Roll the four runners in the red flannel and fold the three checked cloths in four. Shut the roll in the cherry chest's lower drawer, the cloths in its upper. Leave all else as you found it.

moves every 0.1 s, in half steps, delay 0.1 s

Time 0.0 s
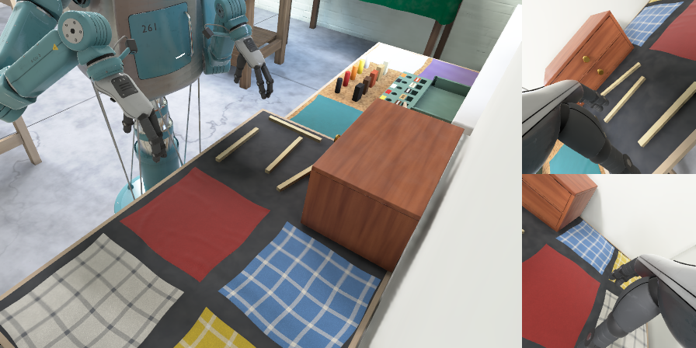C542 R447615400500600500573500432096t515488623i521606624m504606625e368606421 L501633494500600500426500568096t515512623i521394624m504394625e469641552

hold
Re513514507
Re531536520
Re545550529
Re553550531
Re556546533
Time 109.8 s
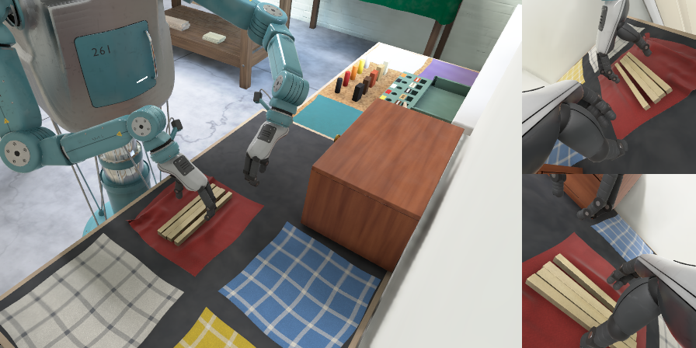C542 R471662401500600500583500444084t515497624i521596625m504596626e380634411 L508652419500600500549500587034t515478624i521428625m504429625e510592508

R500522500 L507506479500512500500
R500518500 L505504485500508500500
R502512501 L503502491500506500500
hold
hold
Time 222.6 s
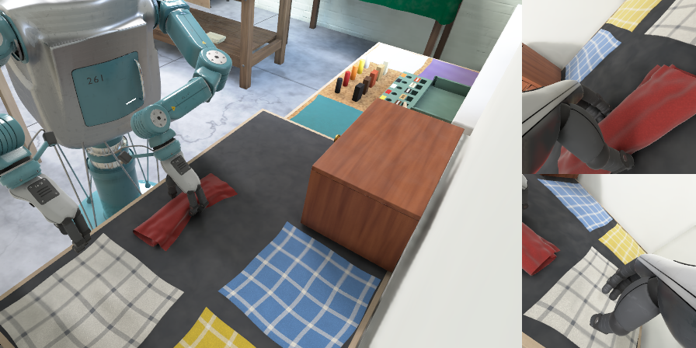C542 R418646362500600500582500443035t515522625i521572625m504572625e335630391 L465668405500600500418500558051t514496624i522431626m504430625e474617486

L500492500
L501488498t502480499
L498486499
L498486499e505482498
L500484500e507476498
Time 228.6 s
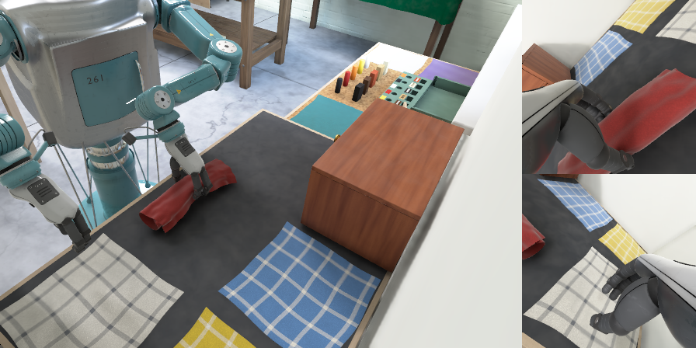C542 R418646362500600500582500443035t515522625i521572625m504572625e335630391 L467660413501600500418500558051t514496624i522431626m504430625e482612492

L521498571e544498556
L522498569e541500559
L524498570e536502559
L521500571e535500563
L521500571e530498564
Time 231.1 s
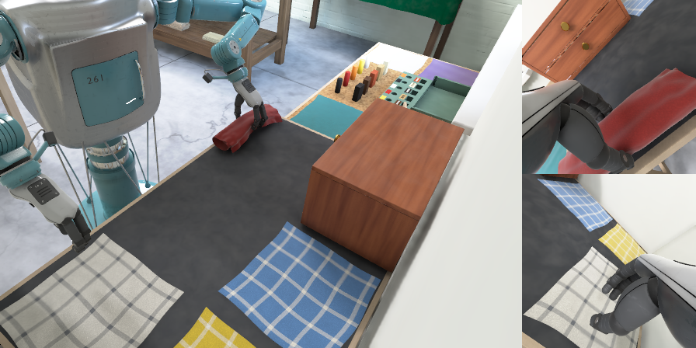C542 R418646362500600500582500443035t515522625i521572625m504572625e335630391 L502663491500600500418500558051t514496624i522431626m504430625e498604577

L513510492
L512510489
L512510489
L514508490
L513504492
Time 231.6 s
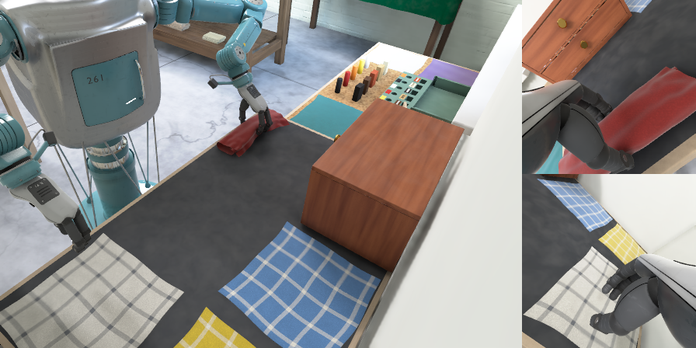C542 R418646362500600500582500443035t515522625i521572625m504572625e335630391 L505666489500600501418500558051t514496624i522431626m504430625e498606575

L512504491
L512504489
L512504491
L511502493
L510502495
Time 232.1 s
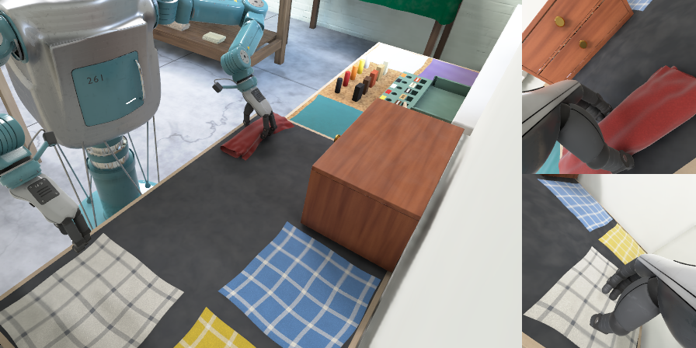C542 R418646362500600500582500443035t515522625i521572625m504572625e335630391 L509667486500600501418500558051t514496624i522431626m504430625e499606572

L508502494
L504502495
L503502497
hold
hold
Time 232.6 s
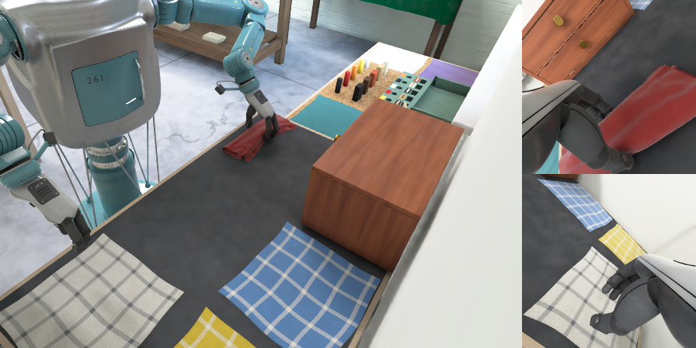C542 R418646362500600500582500443035t515522625i521572625m504572625e335630391 L511668485500600501418500558051t514496624i522431626m504430625e499607571

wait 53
L498496499501500503500
L497490501502500505500e503488497
L499484502504500508500
L497480503507500509500
L497476503509500512500
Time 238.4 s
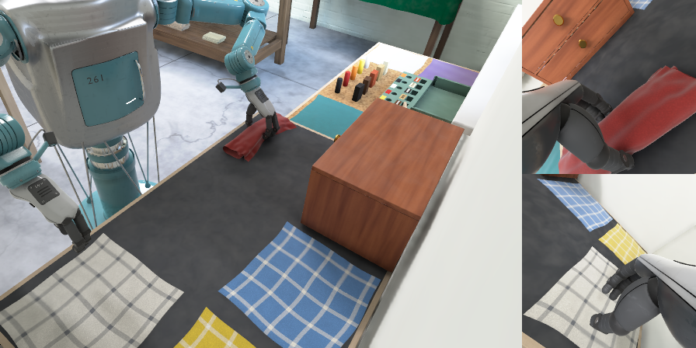C542 R418646362500600500582500443035t515522625i521572625m504572625e335630391 L510666485497600502418496557051t514496624i522431626m504430625e500605571

L495476502510500514500
L495480502511500517500
L494486504513500517500
L492488504513500517500
L492490504514500520500m501505499
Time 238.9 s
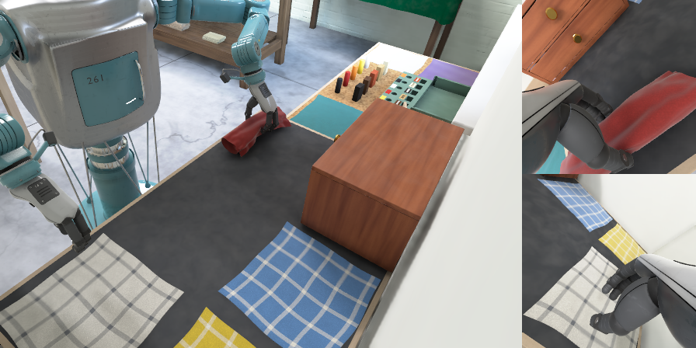C542 R418646362500600500582500443035t515522625i521572625m504572625e335630391 L508661487484598512420480556049t514495624i522432626m504430625e501603569

L494492504514500520500t501488498i499509498m501507499
L494494506514500520500t500491499i499507500m500507500
L492494506514500520500t500493499i500507500m500506500
L494494504511500517500t499502502i501493504m500499502
Lt499501502i501497503m500502502
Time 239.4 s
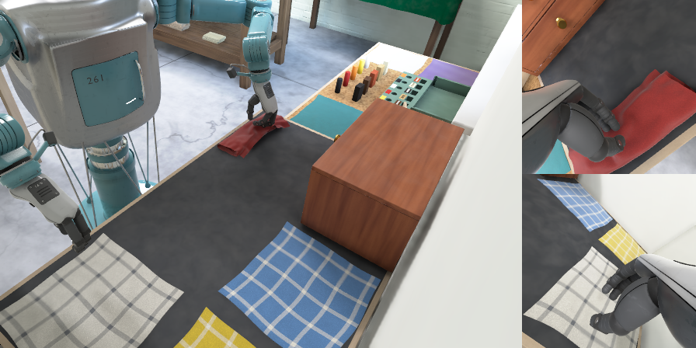C542 R418646362500600500582500443035t515522625i521572625m504572625e335630391 L506659489467591524425459552010t516471622i520451622m504440624e503602564

Lt499499501i500499502m500503501
L500500500t500494500i500504500m500505500
Lt500494500m500506500
Lt500495500m500505500
Lt500495500m500505500
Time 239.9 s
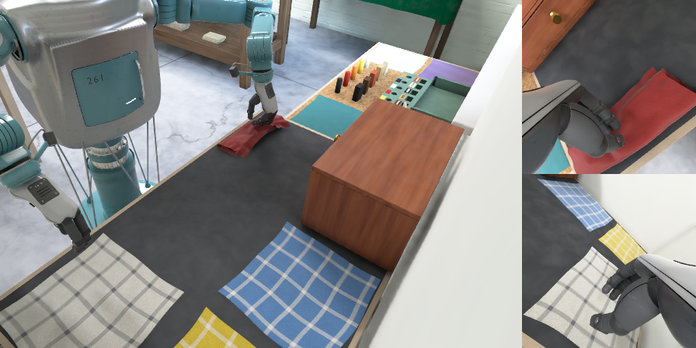C542 R418646362500600500582500443035t515522625i521572625m504572625e335630391 L505658489464589526427455551006t515468624i521449625m504444626e503602563

Lt500497500i500498500m500499499
R506500508500496500500 L502498501498502499500t500504500i500487500m500489499
R516500521500492500500 L502496501498506499500t500511500i500482500m500485500
R532498541500484500500 L503490503495512496500t500514500i500482500m500483501
R547498559500476500500 L505486504494516494500
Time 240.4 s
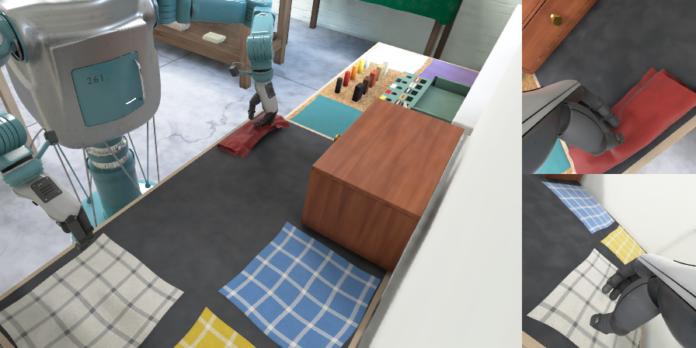C542 R419646364500600500583500445035t515522625i521572625m504572625e336631391 L505658489464590526428456553015t515469624i521439625m504438625e503601563

R555496572500470500500 L506484506493520491500
R560498576500468500500 L509484505491520490500
R561498579500468500500 L509482505490522492500
R561498579500468500500 L508482507490522492500
R560496576500468500500 L506484506490522492500
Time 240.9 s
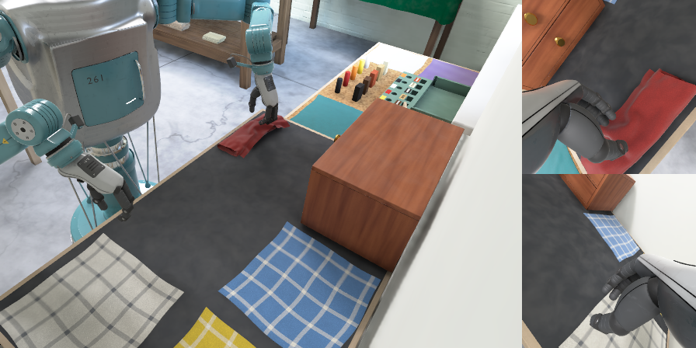C542 R434646382500600500595500468035t515522625i521572625m504572625e348633391 L508654490476594524436466568036t515479624i521428625m504428626e501600569

R560498576500468500500 L508486507492522493500
R557500573501468498500 L511488506492524493500
R554502568503470499500 L513492507491526495500
R551504565502472501500 L514496507492530497500
R552504563500474500500 L516500508492532499500
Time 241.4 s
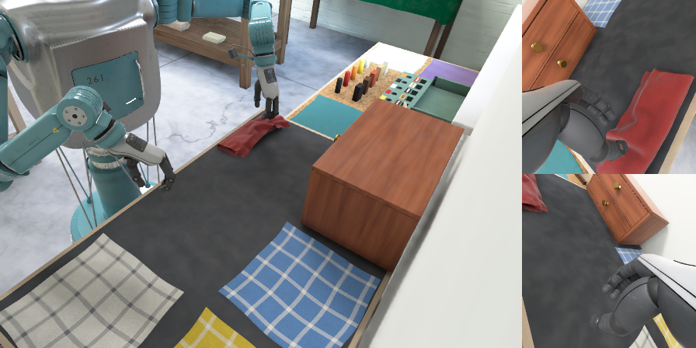C542 R449645402500600500600500497035t515522625i521572625m504572625e364634394 L511650492487597521450476583036t515479624i521428625m504428626e499599575

R550504562500474500500 L516500508492532499500
R550504562501474498500 L516500510492530499500
R550506562501474498500 L516500510492530499500
R550504562500474500500 L516500510492532499500
R550504562500472500500 L516500508492532497500
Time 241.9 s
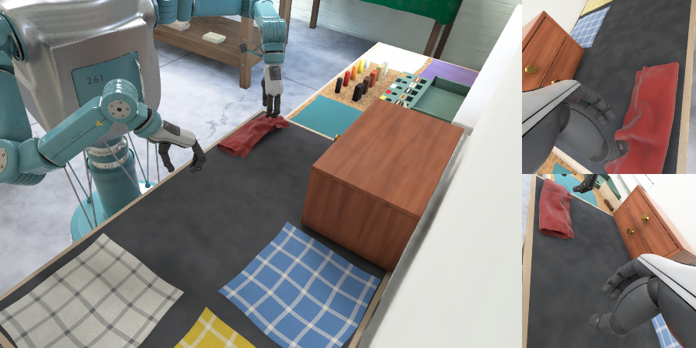C542 R463647419500600500598500521035t515522625i521572625m504572625e379634399 L515650494493598516476483596036t515479624i521428625m504428626e497599579

R550504562501472498500 L516500508492532497500
R548506562501474498500 L516500508492532499500
R549504560500474500500 L516500510492532499500
R550504562500474500500 L518500510492532497500
R550504562501474498500 L518500509492532497500
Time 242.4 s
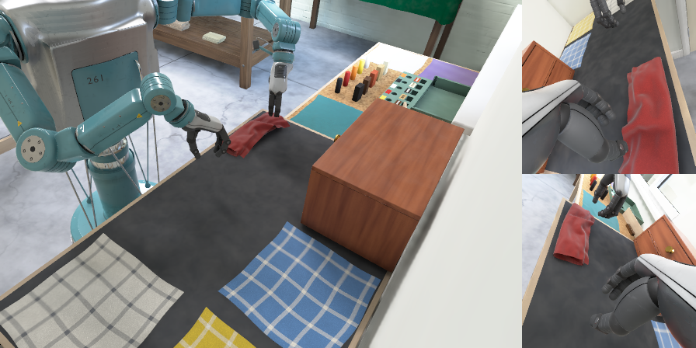C542 R476648435500600500589500545035t515522625i521572625m504572625e394631408 L519650496499599510506490599036t515479624i521428625m504428626e496599580

R547508559501474498500 L516504508494532500500
R545512554500474500500e542470532 L514510507494532500500
R541518551500476500500e537460522 L514514507496532501500e509502482
R538520548501478498500e533460520 L513518505497532501500
R535524546501480498500e532462528 L513520505497532501500
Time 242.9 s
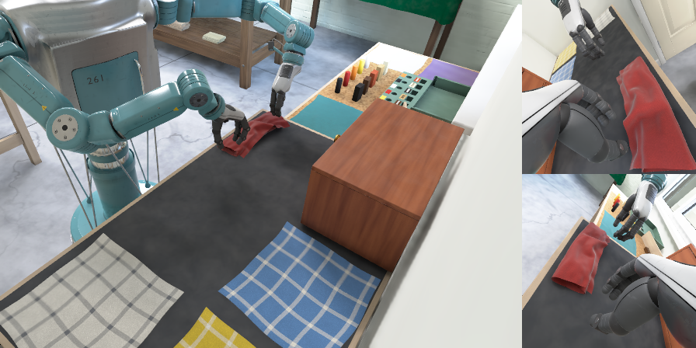C542 R489651450499600500576501565035t515522625i521572625m504572625e406623417 L524652498501600504535496594036t515479624i521428625m504428626e498600578

R535524544500480500500e535462538 L513522505497534501500
R535522544500480500500e538462549 L515520505497532501500
R534524542501480498500e539466558 L513522505497530501500
R528518533501482498500e530472559 L511516506497524501500
R519512524500488500500e522478550 L507510505497518501500
